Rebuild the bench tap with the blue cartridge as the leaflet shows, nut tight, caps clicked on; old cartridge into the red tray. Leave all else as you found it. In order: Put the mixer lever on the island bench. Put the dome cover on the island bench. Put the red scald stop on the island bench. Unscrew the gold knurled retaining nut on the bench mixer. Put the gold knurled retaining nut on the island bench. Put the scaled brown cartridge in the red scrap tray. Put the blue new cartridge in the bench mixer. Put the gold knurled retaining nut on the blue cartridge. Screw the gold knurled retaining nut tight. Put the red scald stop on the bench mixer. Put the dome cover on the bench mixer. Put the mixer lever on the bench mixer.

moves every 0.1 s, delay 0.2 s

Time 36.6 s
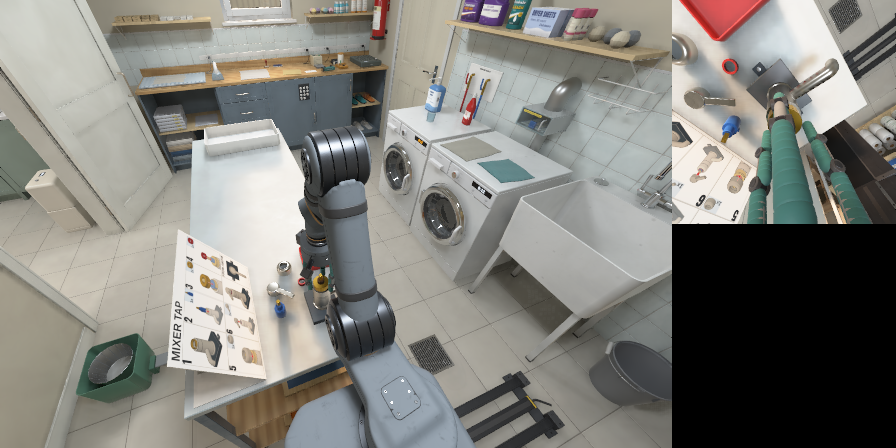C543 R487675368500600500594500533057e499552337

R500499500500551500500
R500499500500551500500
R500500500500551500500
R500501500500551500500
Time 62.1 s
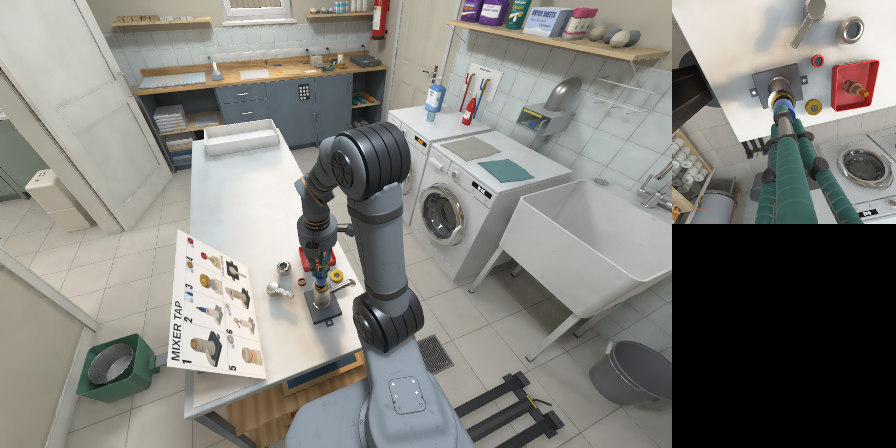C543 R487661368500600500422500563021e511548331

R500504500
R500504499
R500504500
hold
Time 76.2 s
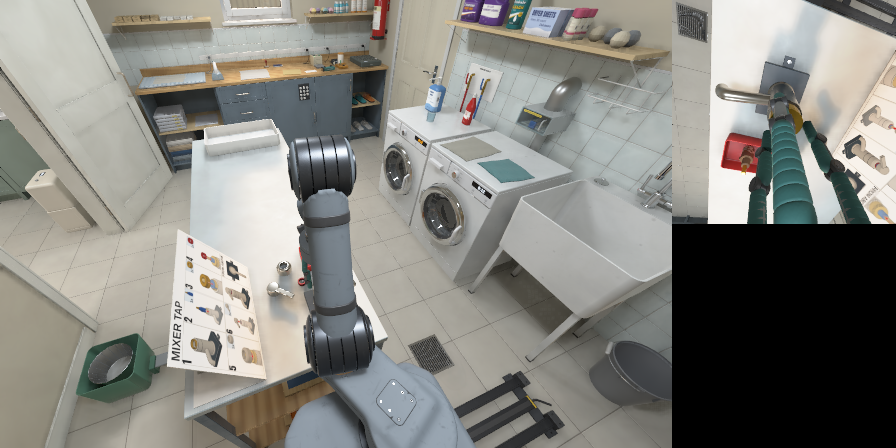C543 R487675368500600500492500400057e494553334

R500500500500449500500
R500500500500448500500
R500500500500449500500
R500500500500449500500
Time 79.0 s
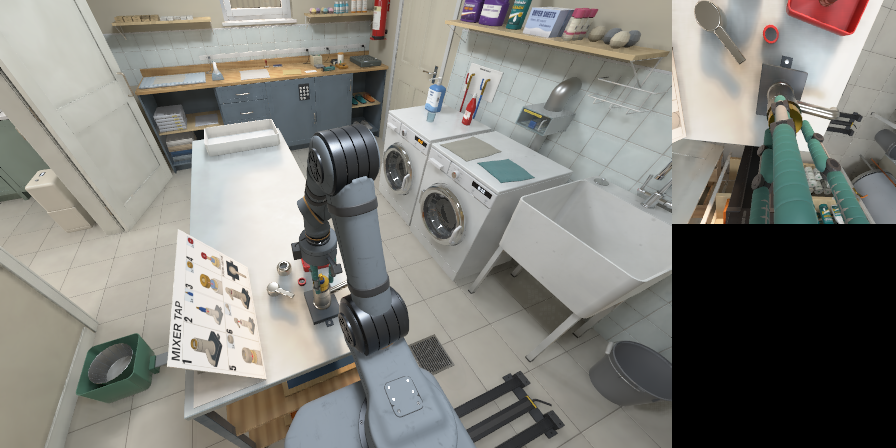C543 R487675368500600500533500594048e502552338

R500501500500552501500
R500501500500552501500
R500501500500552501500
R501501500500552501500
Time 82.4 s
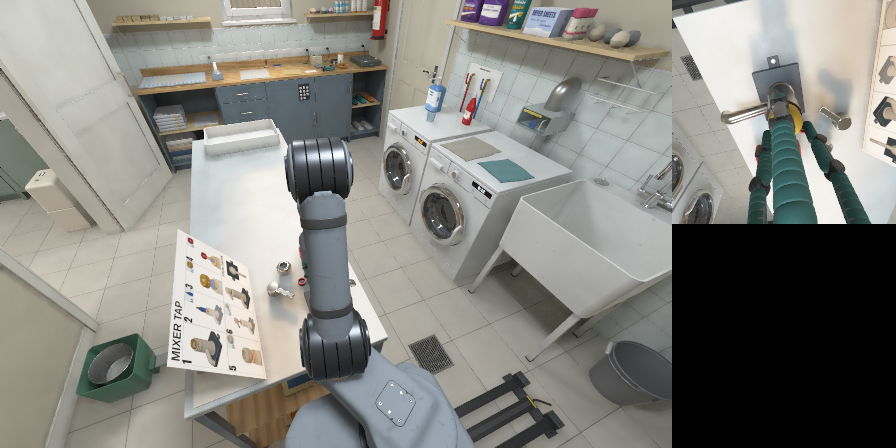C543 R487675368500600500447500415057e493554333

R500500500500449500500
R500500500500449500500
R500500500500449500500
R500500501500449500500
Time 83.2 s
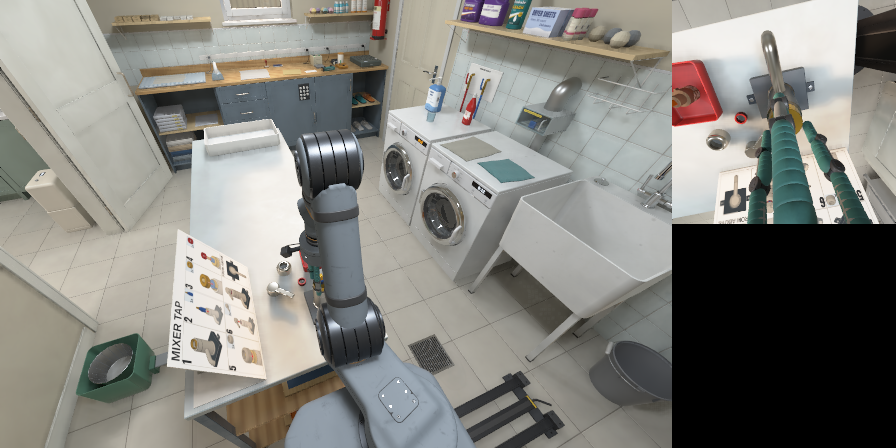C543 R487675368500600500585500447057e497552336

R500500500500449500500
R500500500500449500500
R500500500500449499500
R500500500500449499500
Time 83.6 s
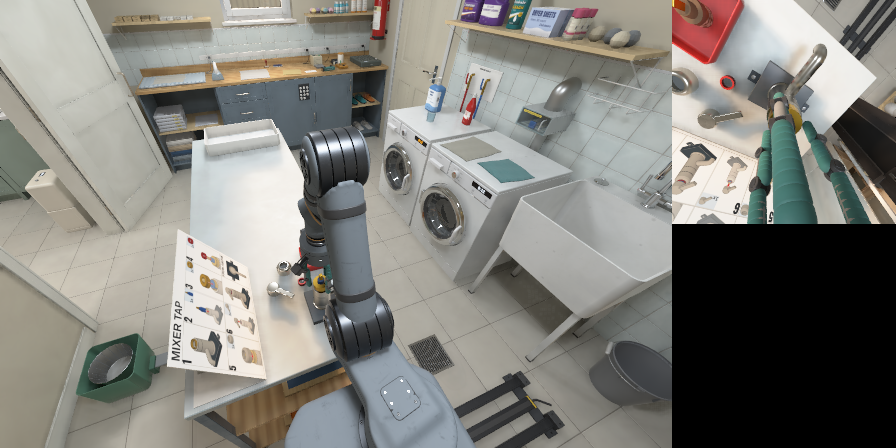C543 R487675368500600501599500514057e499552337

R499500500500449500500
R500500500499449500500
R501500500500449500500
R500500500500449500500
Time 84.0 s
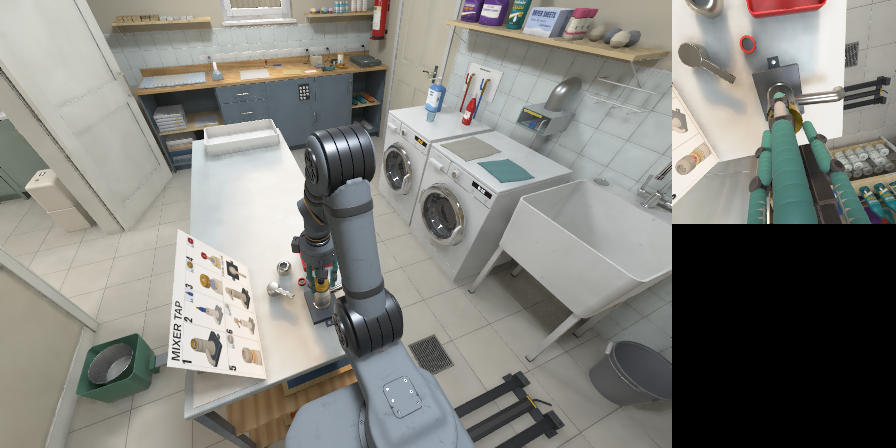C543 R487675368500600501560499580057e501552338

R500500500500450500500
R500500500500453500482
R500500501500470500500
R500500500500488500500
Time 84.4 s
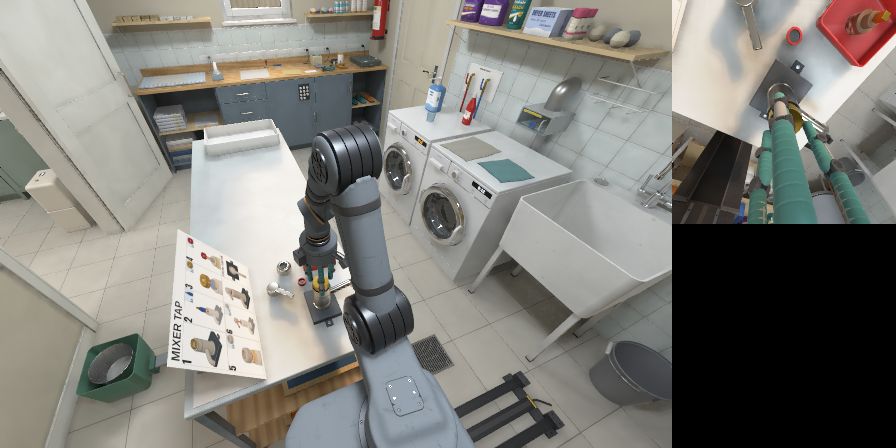C543 R487675368500600500477500597057e504552339

hold
R500501500500502500500
R500501500500514500500
R500501500500527500500
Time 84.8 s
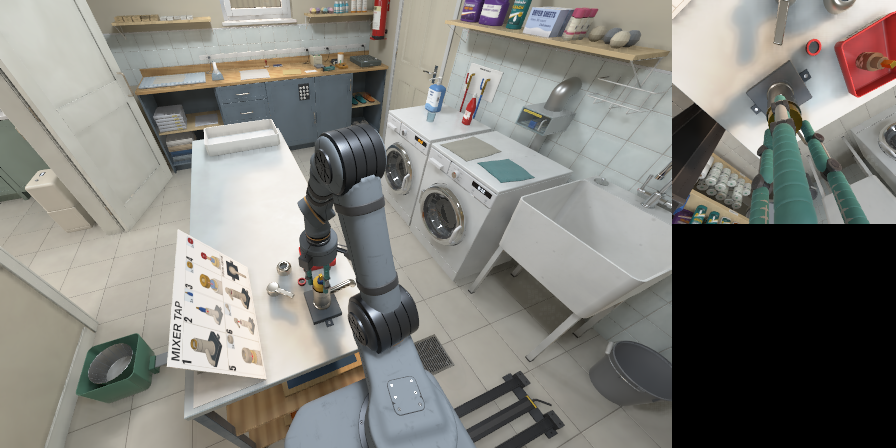C543 R487675368500600500450500587049e504552339

R500501500500539500500
R500501500500548500500
R500501500500552500500
R500501500500552501500
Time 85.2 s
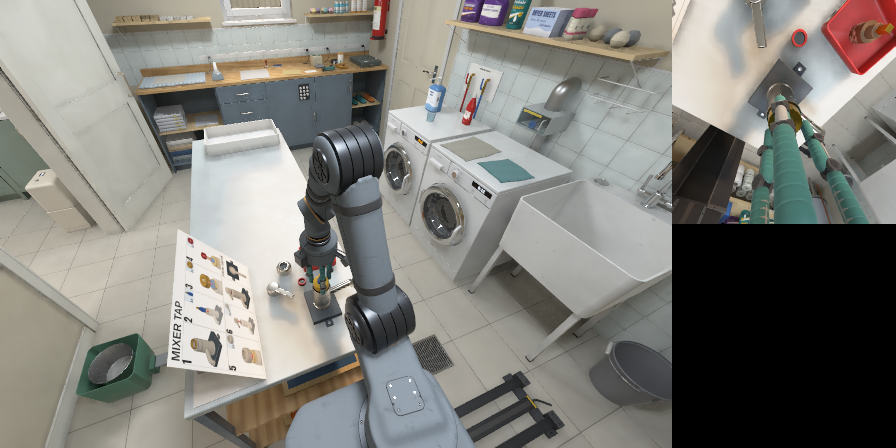C543 R487675368500600500485500599048e503552339

R500501500500552501500
R500501500500553501500
R500501500500553501500
R500501500500553501500
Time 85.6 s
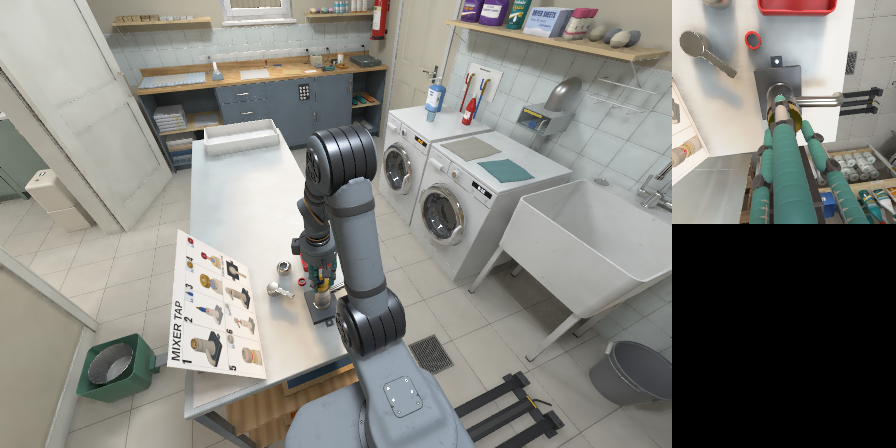C543 R487675368501600500560499580048e501552338

R500501500500552501500
R500501500500552501500
R500501500500552501500
R500501500501552501500
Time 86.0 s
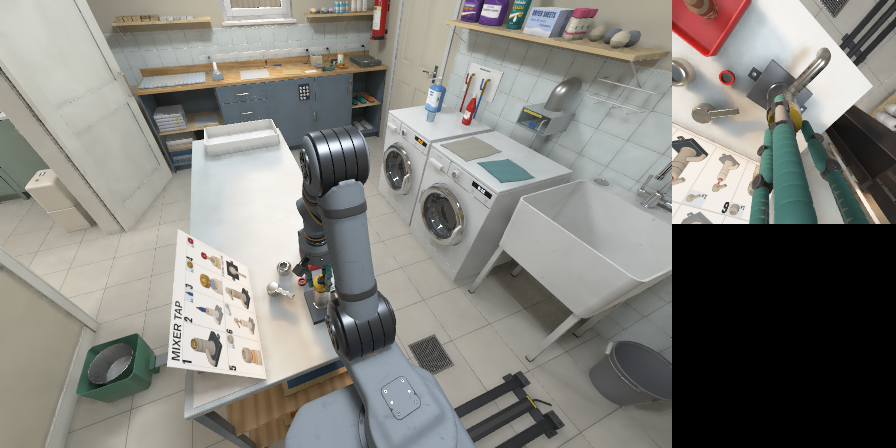C543 R487675368501600500599499513048e499552337

R500501500501552501500
R501501500501553501500
R501501500501553501500
R501501500501552501500
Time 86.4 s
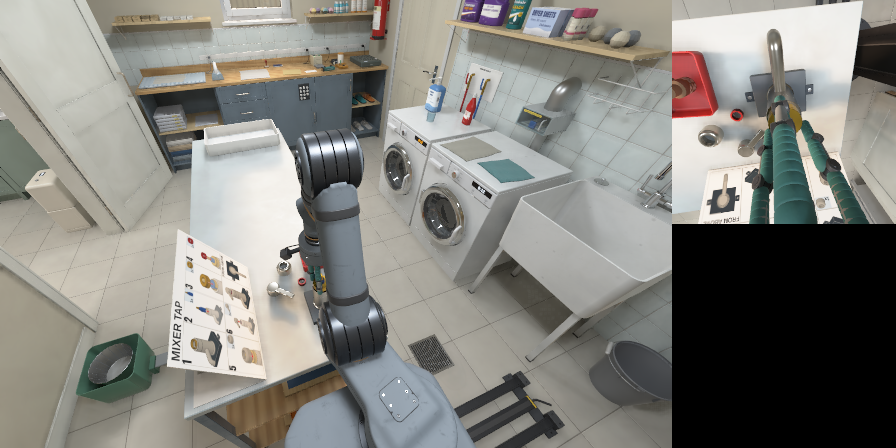C543 R487675368501600499579499439048e496553336

R501501500501552501500
R501501500501553501500
R501501500501553501500
R501501500501552500500
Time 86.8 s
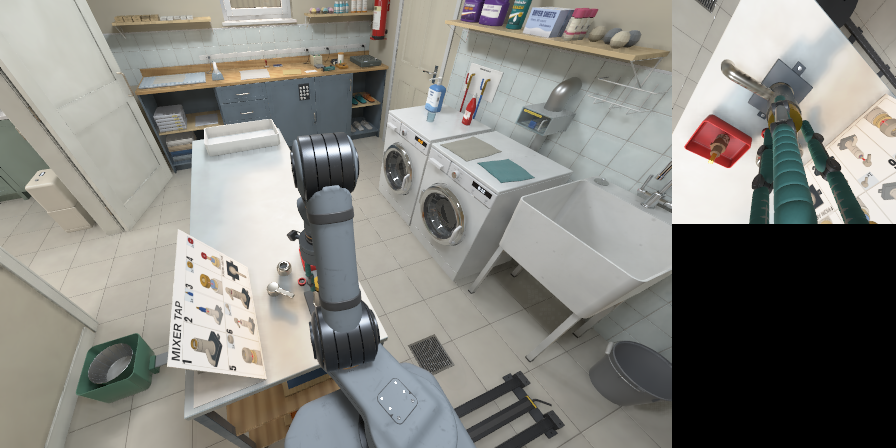C543 R487675368501600499521499402048e495553335

R501501500501552500500
R501501500501552500500
R501501500501553500500
R501501499501549500500
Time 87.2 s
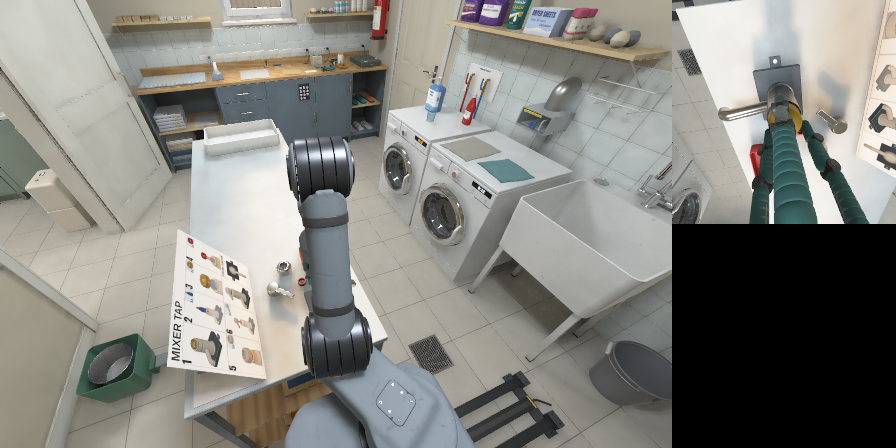C543 R487675368500600499437499422048e493554334

R501501499501530500500
R501501499501511500500
hold
hold
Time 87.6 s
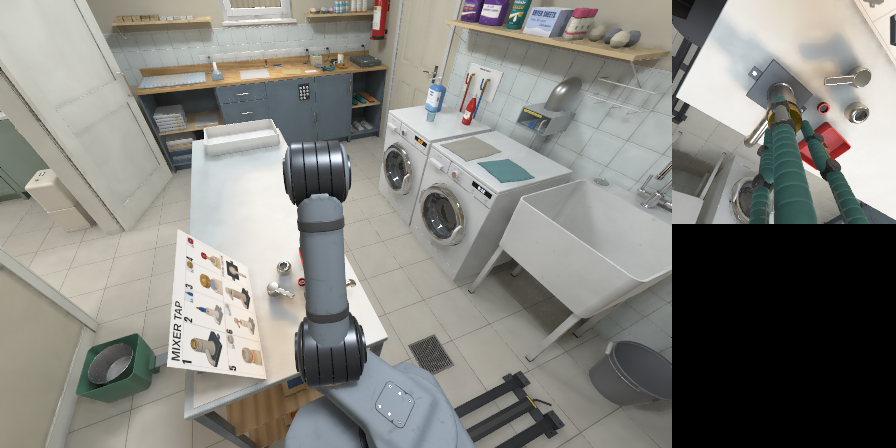C543 R487675368500600499403499477048e492555332

R501501499501498500510
R501501499501495500509
R501501499501485500500
R500500500501472500500
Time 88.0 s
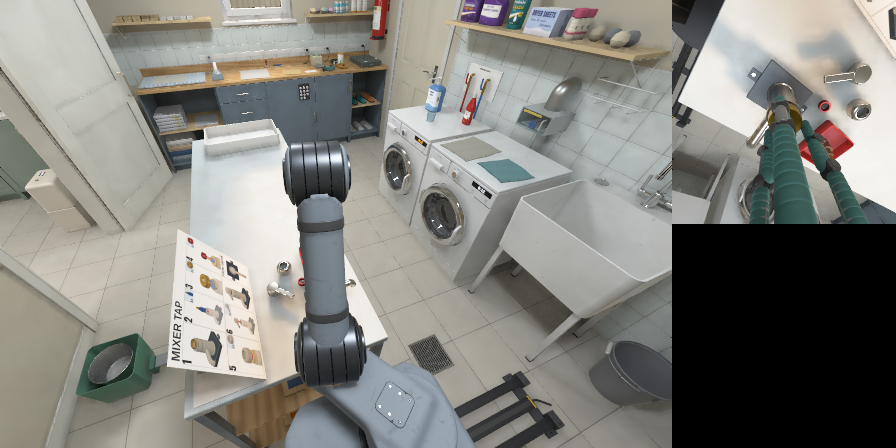C543 R487675368500600499402499478049e492555332

R499499501501459499500
R500500501500451499500
R500500500500448500500
R500500500500447500500
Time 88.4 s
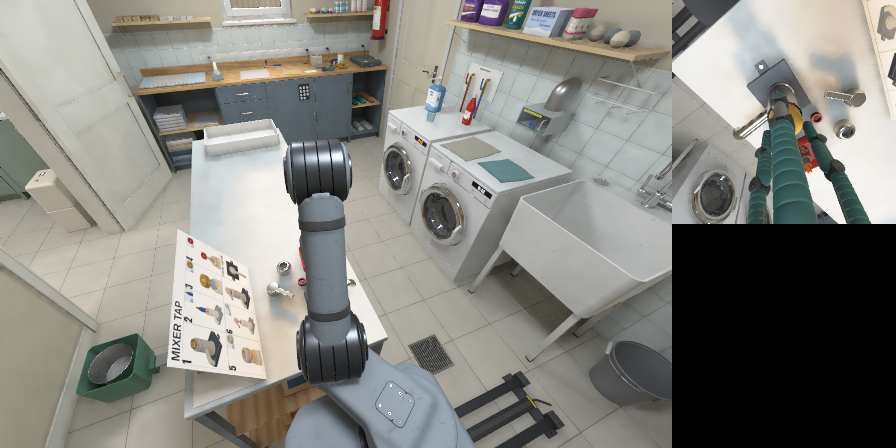C543 R487675368500600500419500441057e493554333

R500500500500447500500
R500500500500447500500
R500500501500447500500
R500500500500447500500
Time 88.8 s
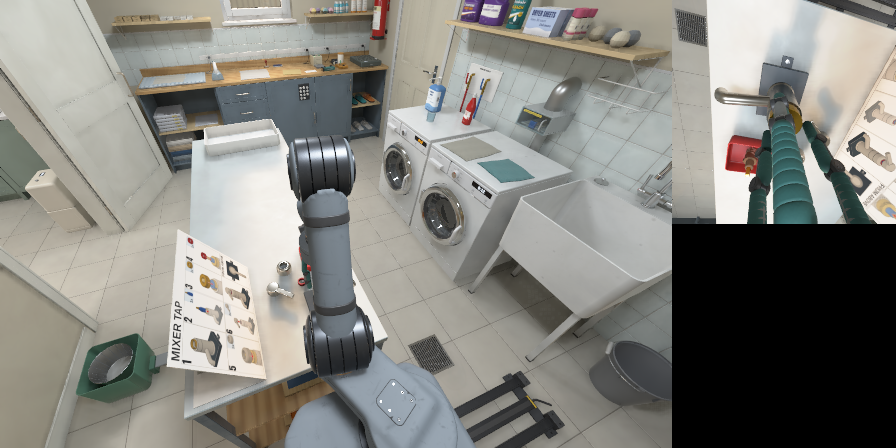C543 R487675368500600500477500403057e494553334

R500500500500447500500
R500500500500447500500
R500500500500447500500
R500500500500447500500
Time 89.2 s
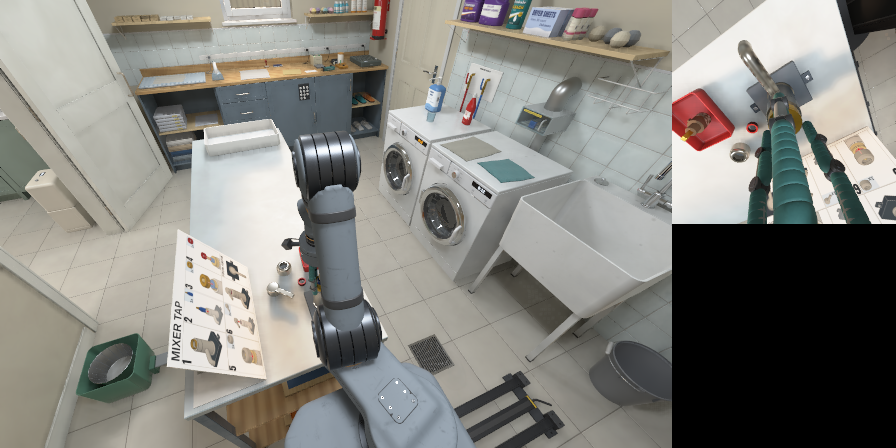C543 R487675368500600500563500423057e496553336

R500500500500447500500
R500500500500447500500
R500500500500447500500
R500500500500447500500
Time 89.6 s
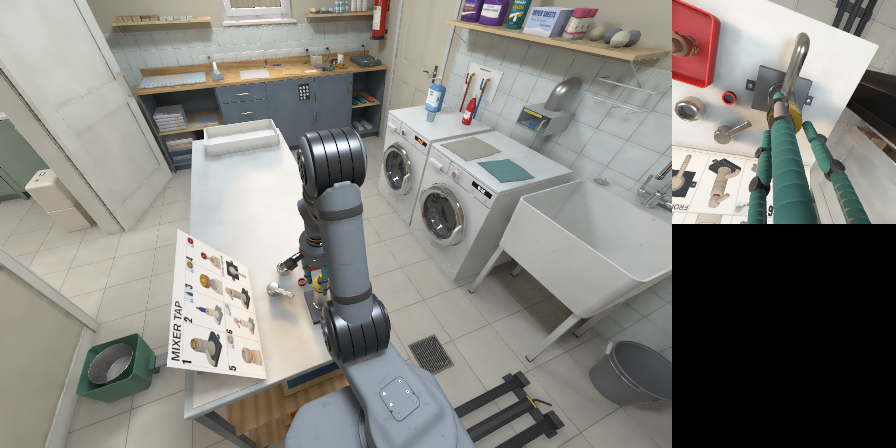C543 R487675368500600500600500494057e498552337

R500500500500447500500
R500500500500447499500
R500500500500447499500
R499500500500447500500
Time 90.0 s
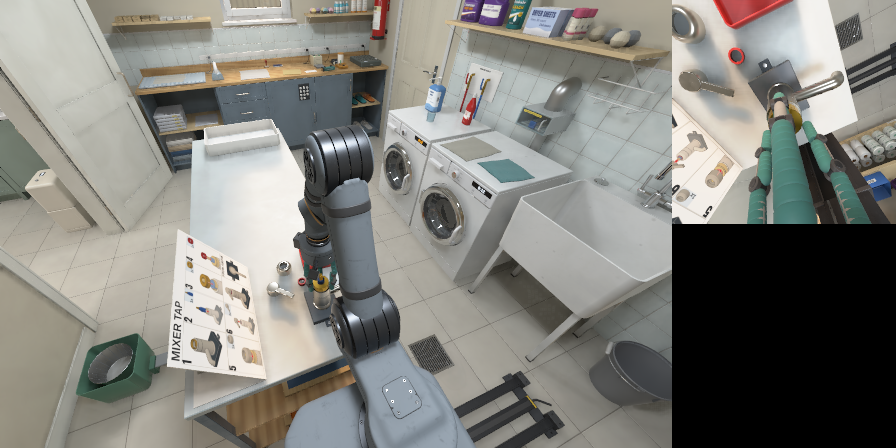C543 R487675368500600500573500568057e500552338

R500500500500447500500
R500500500500447500500
R500500500500447500500
R500500500500451500481
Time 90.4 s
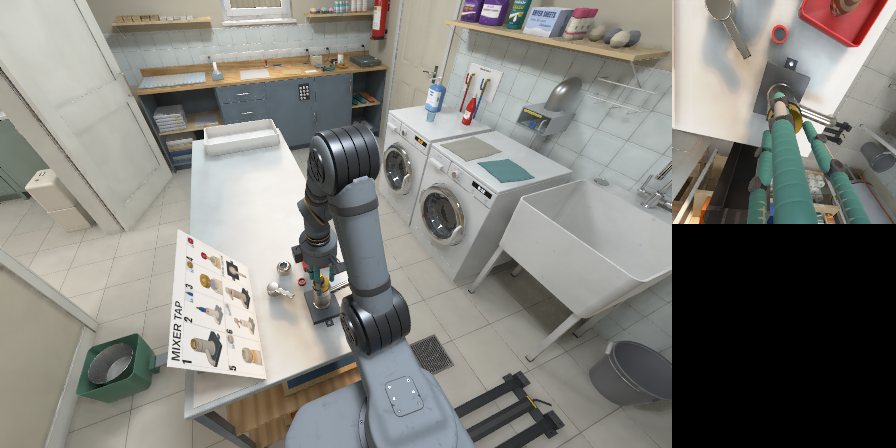C543 R487675368500600500500500600057e503552339

R500500500500468500500
R500500500500488500500
hold
R499500500500502500500
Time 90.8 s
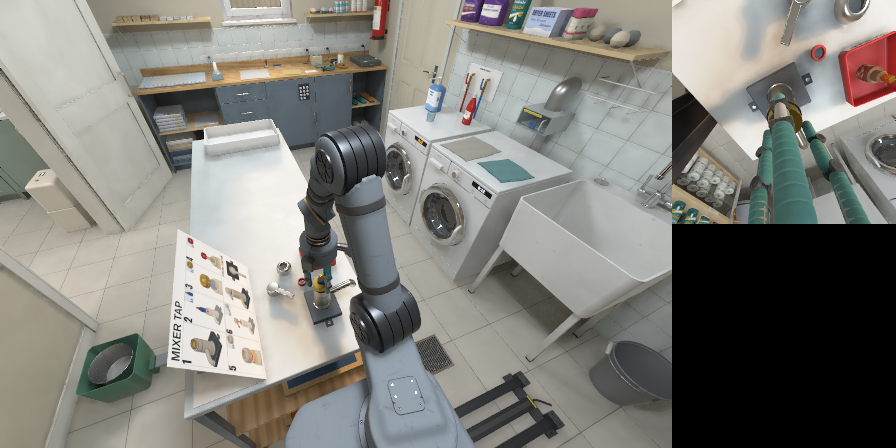C543 R487675368500600500437500578051e505553339

R499500500500513500500
R499501500500526500500
R499501500500539500500
R500501500500547500500
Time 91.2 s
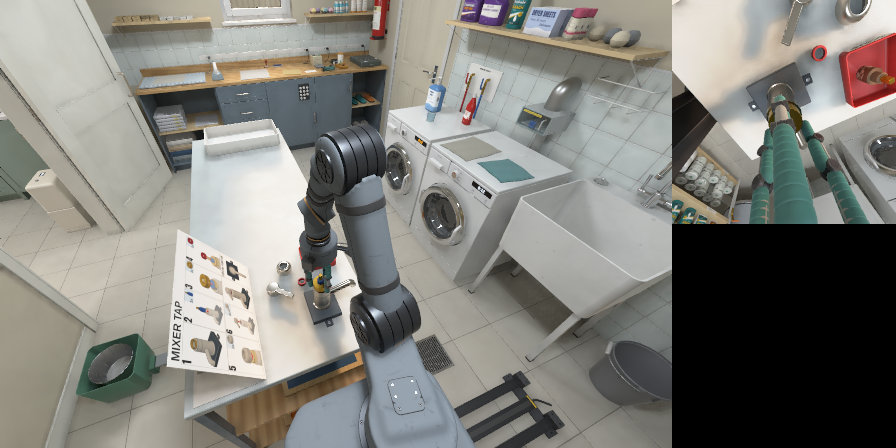C543 R487675368500600500442500581048e504553339

R500501500499550500500
R500501500499551501500
R500501500500551501500
R500501500500551501500
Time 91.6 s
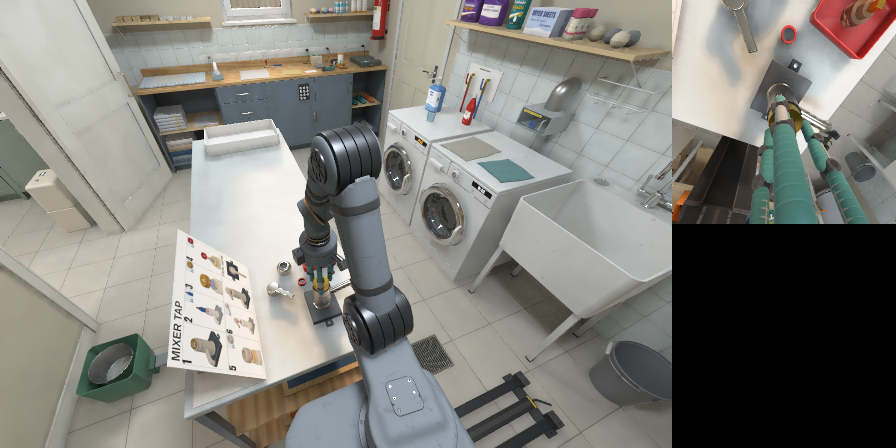C543 R487675368500600500505500600048e503552339

R500501500500551501500
R500501500500551501500
R500501500500551501500
R500501500500551501500
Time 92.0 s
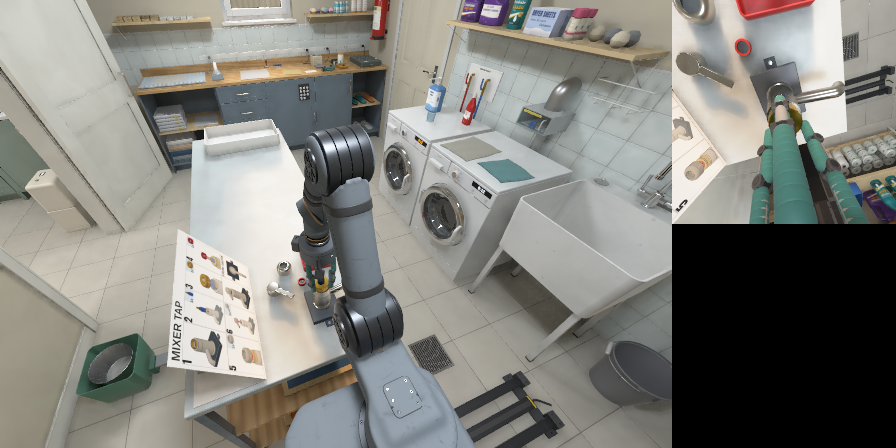C543 R487675368501600500574499567048e500552338

R500501500500551502500
R501501500501551502500
R501501500501551501500
R501501500500551501500
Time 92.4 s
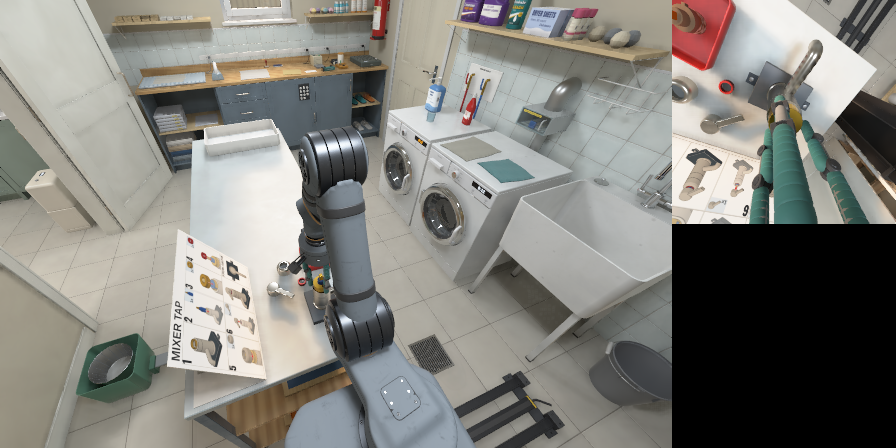C543 R487675368501600500600499496048e498552338

R501501500500551501500
R501501500500551501500
R501501500500551501500
R501501500501551501500
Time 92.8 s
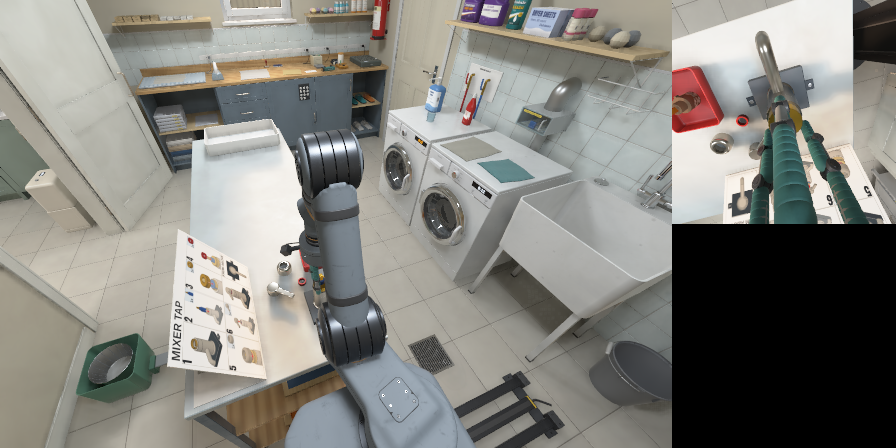C543 R487675368500600500568499427048e496553336

R501501500501551501500
R501501500500550501500
R501501500500547501500
R501501500501543501500
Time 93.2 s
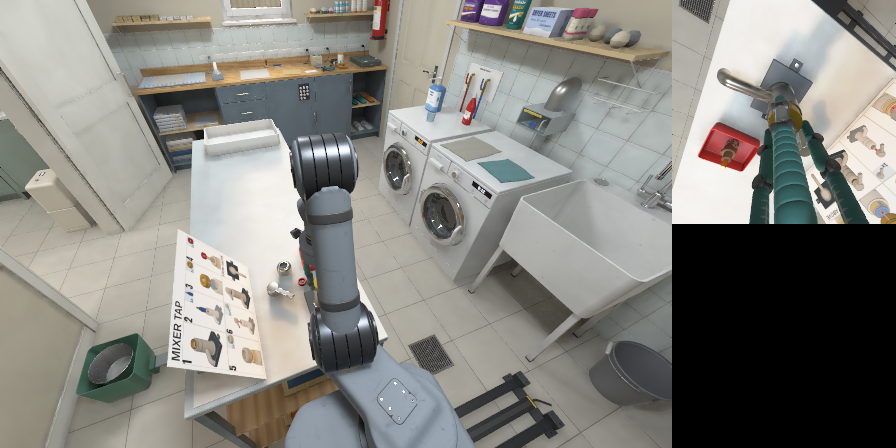C543 R487675368500600500497500400048e495553335

R501501499501539501500
R501501500500536501500
R501501500500533501500
R501501500500531500500
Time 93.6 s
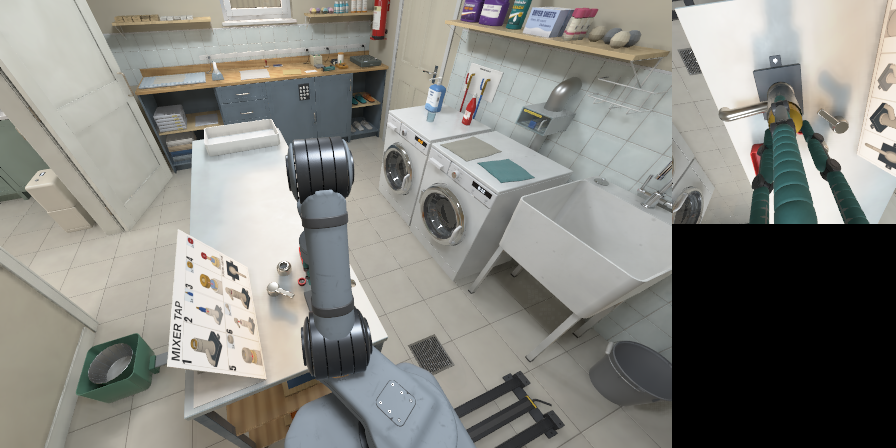C543 R487675368500600500440500420048e493554334

R501501500499528500500
R501501500500524500500
R500501500500517501500
hold
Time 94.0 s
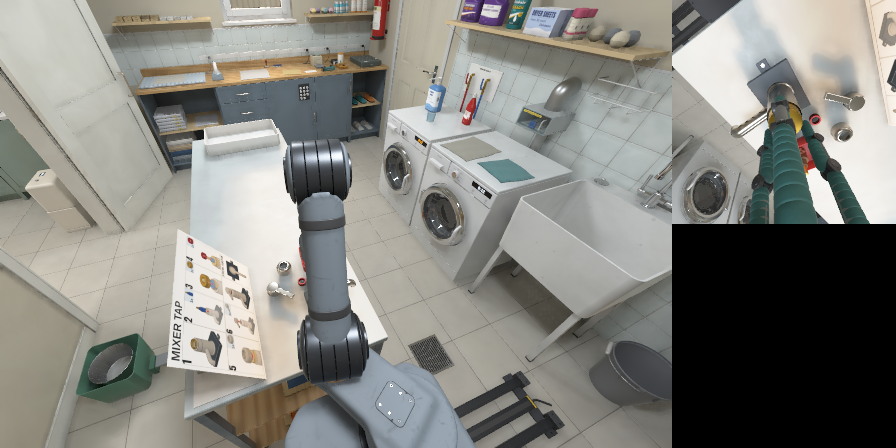C543 R487675368500600500415500447049e492555333

hold
R501500500500504500516
hold
hold
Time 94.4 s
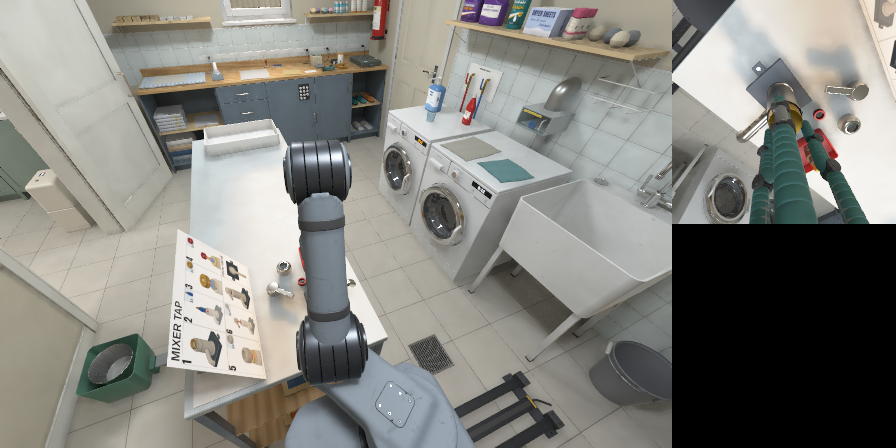C543 R487675368500600500409500458048e492555333

hold
hold
R499500500
R499499500
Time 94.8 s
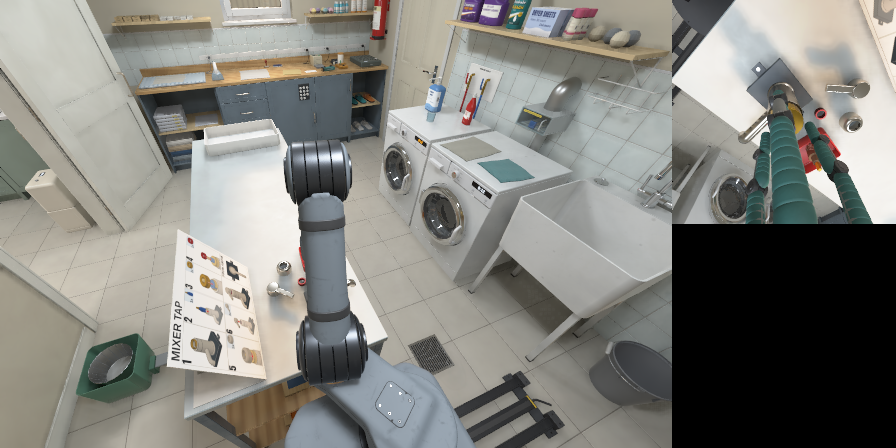C543 R487675368500600500408500460064e493555333

R500491500
R500481500
R500472500
R499467501500497500500
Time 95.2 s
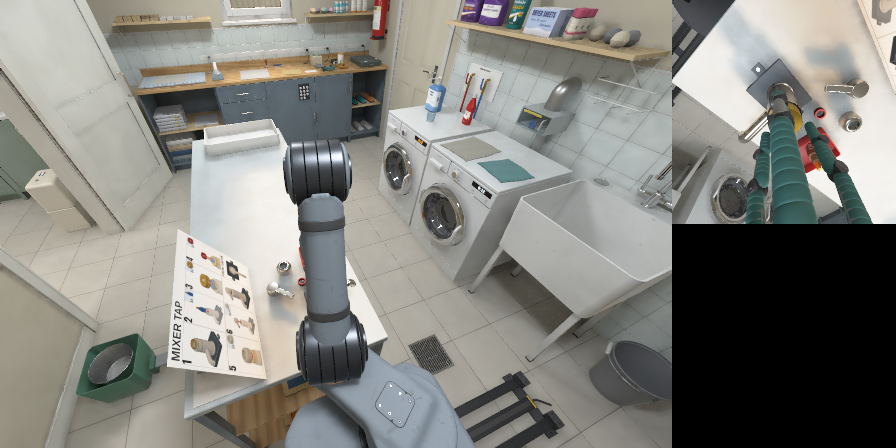C543 R487674368500600500408500461064e493554332

R495470505500483500500
R490477512500467500485
R480487523499458499500
R472498532499455499500
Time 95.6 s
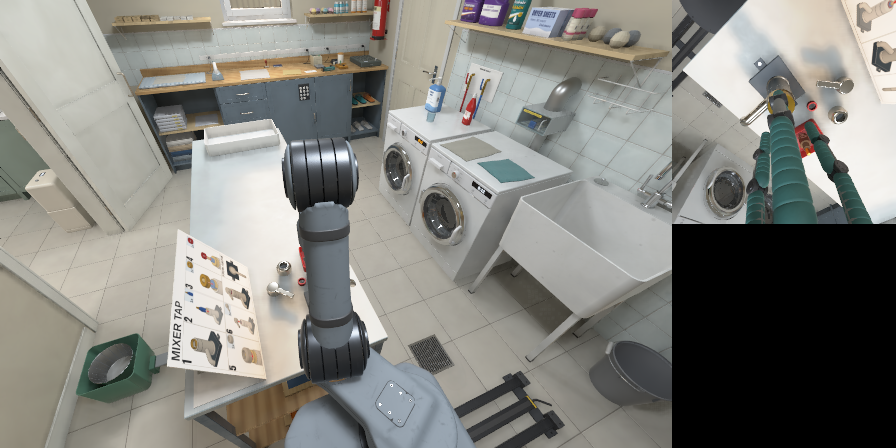C543 R486661369500600501413500451064e494549324

R470514533500455500500
R474528530500454501500
R480538523501454501500
R485544518501455501500
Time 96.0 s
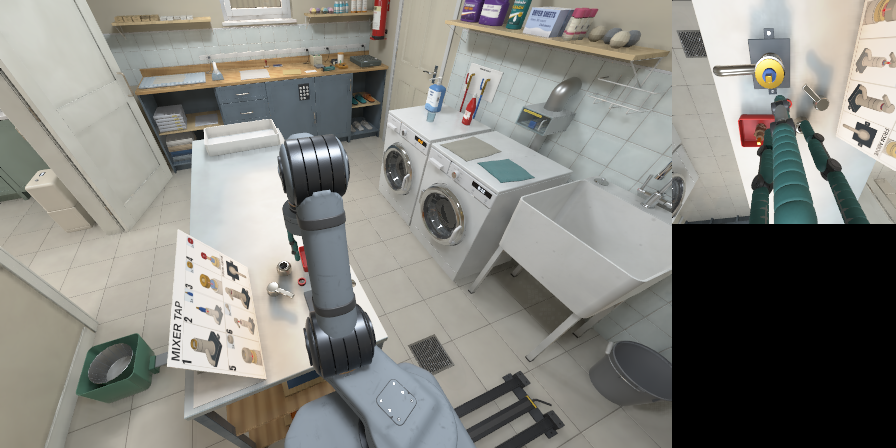C543 R477658379501600500454500411049e490554334

R489547512501458501500
R492548509501462501500
R495547505501467501500
R498543503501472501500
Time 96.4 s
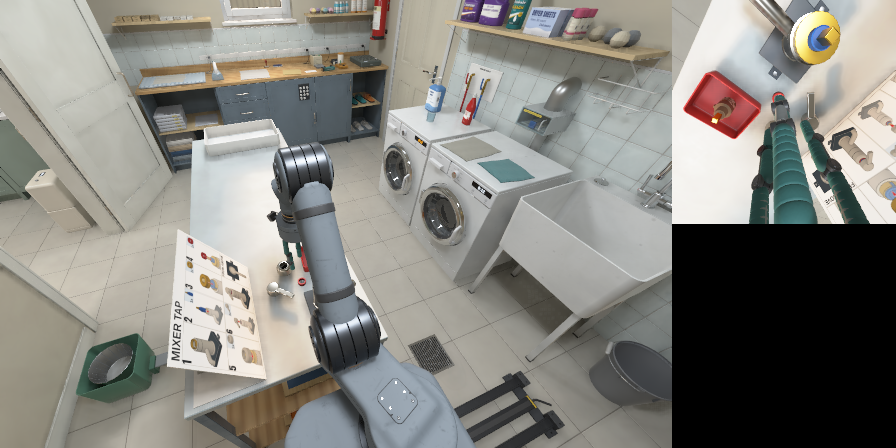C543 R468678388501600499529499404049e485565349

R499534502501477501500
R500524501501482501500
R500513500501490501500
hold
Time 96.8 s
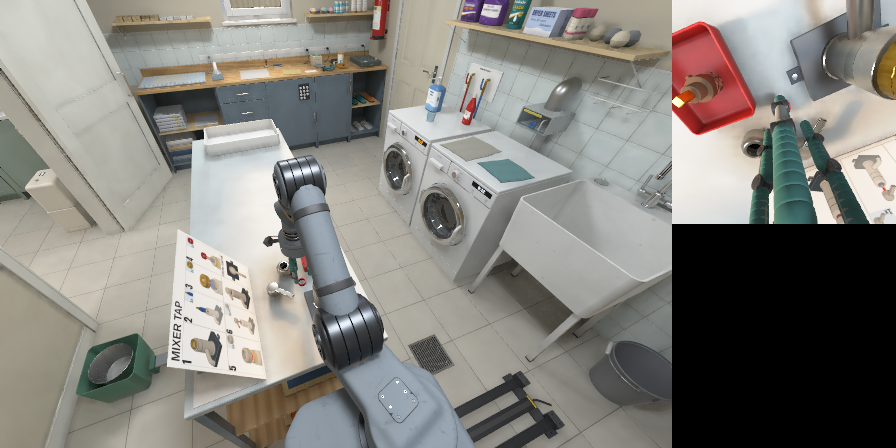C543 R467696390501600499567499426049e481576358

hold
R500500500500500500500
R500500500
R500501500
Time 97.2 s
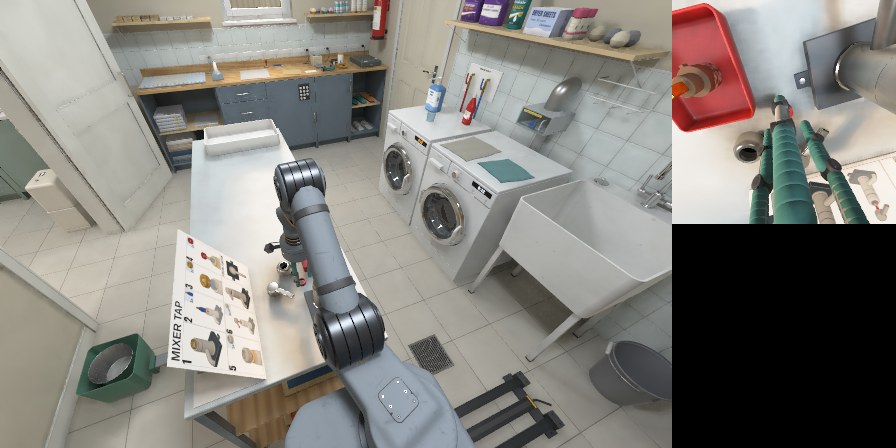C543 R466700390500600500574500433049e481578359

R500507500
R500513500
R500514500
R500512501
R500506500
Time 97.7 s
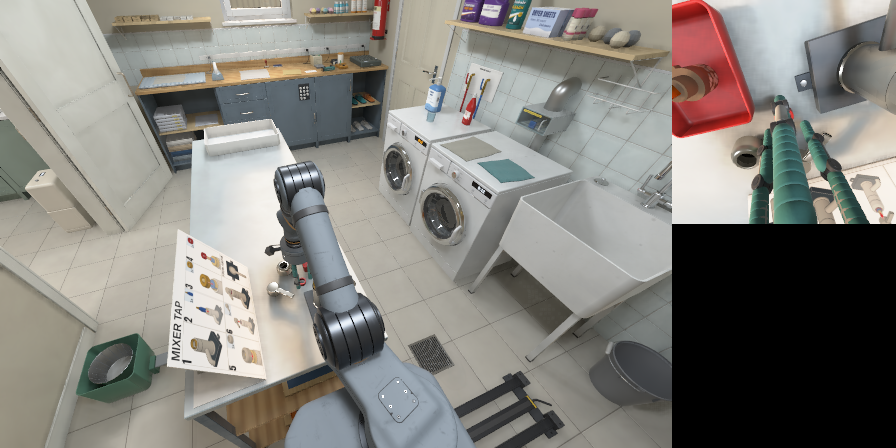C543 R467703390500600500574500433049e481580361

hold
hold
R500500500500500500475
hold
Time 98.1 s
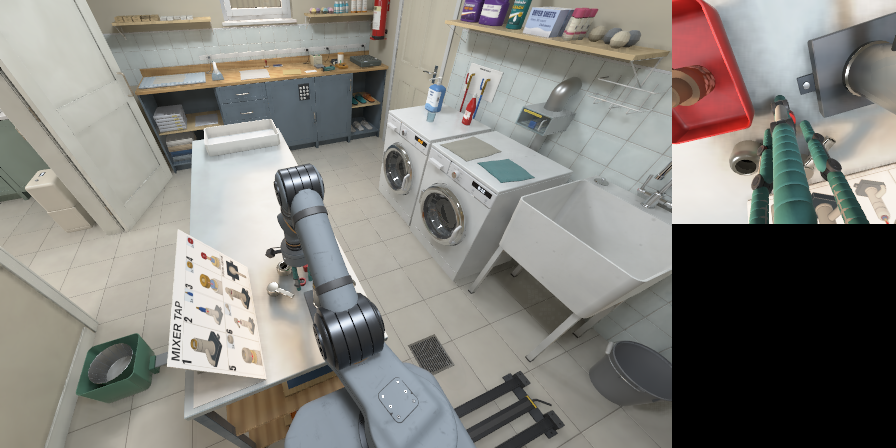C543 R466706390500600500574500432049e480582362

hold
hold
hold
hold
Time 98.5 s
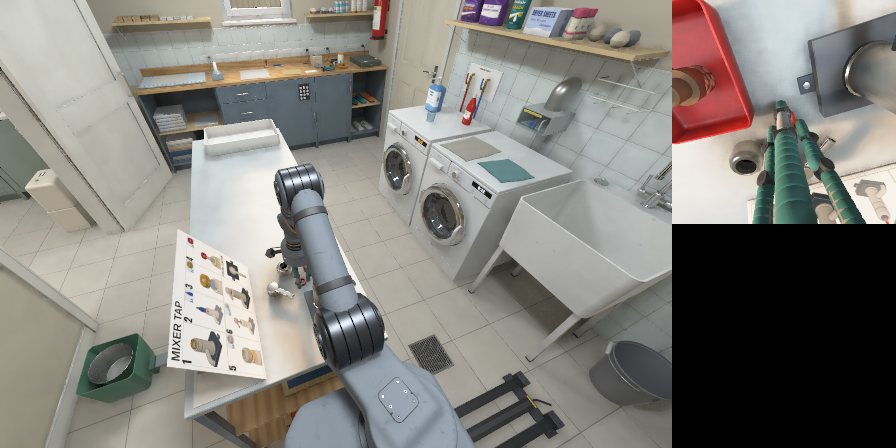C543 R466706390500600500574500432031e480582362

hold
hold
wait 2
R500489500
R501476499500498500500
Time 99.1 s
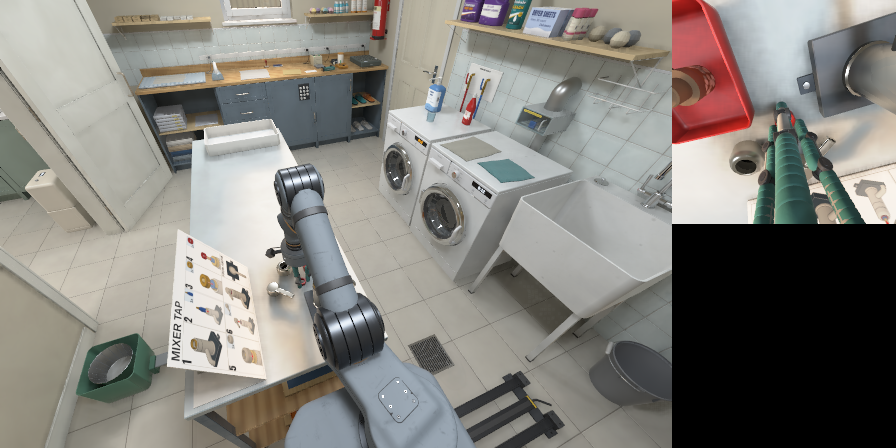C543 R466706390500600500574500432030e480582362

R502462498500489500500
R504452496500478500500
R507448493500469499500
R510448489499464499500
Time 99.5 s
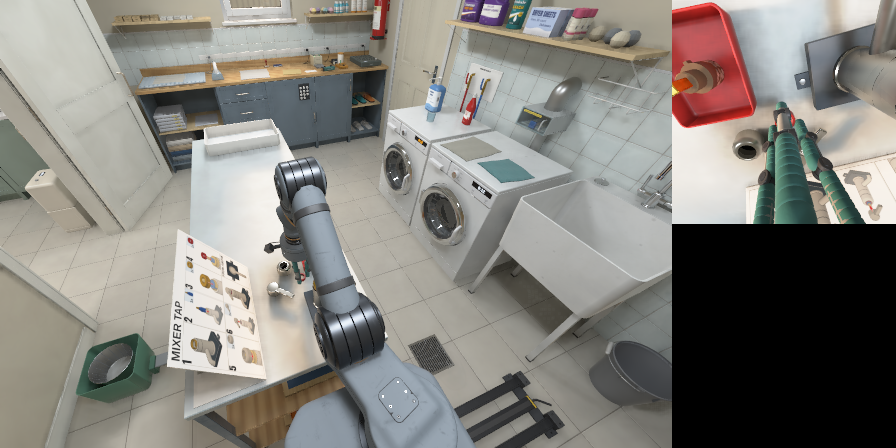C543 R467696390500600500579501438030e482575358

R513449484499461499500
R517451480499460499500
R521455476499461499500
R524461472498461499500
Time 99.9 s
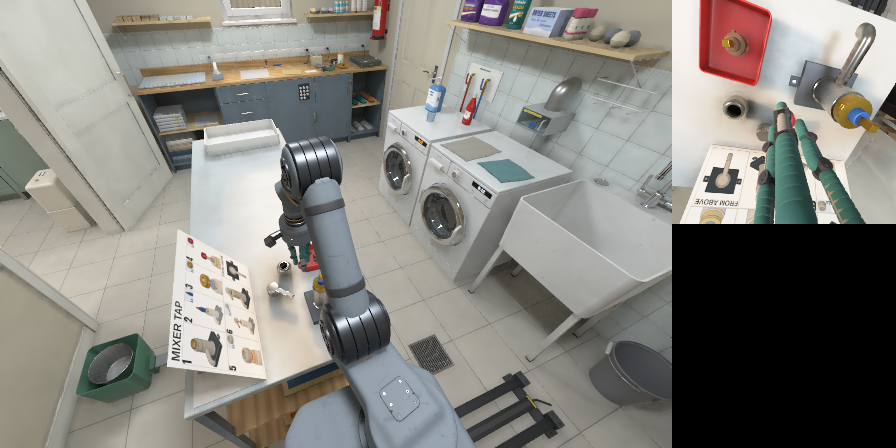C543 R471673385500600501599501486030e490559345

R526475470498460499500
R526489471499460499500
R519509479499465499500
R510524488499471499500
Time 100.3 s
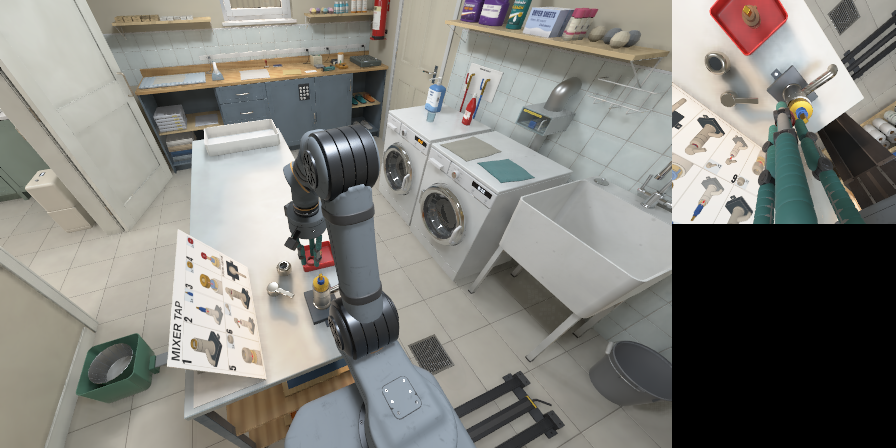C543 R481656374499600501590500545030e502548330

R503526496499483499500
R501520500500494500500
R500510500
R501503499500500500500
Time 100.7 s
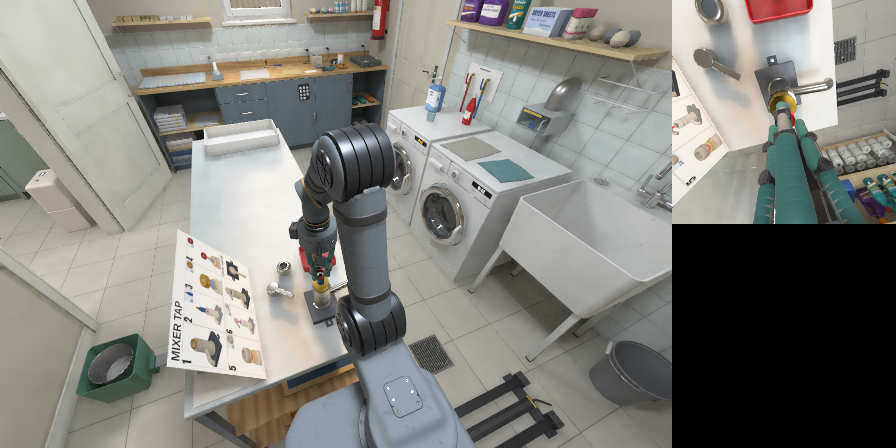C543 R487663368500600500563500577030e505548330

hold
hold
hold
hold
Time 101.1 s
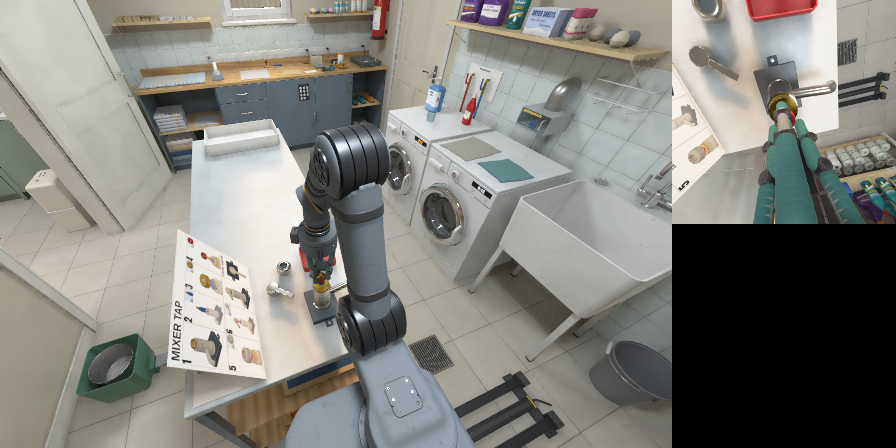C543 R487666368500600500563500578030e504549332

R500501500
R499504500
R499506500
R500506500
